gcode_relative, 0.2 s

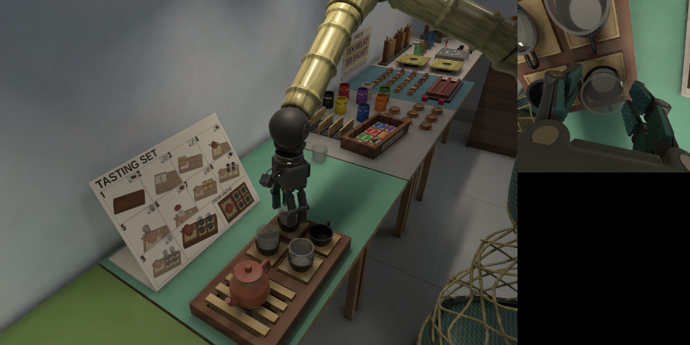R 735 72 850, 0 0 -100, 54 -84 0, 66. Camera 679 811 1460, 14 -82 -56, -99 -14 -4

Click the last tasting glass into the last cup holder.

G91 G1 X0.2 Y-0.1 Z3.7
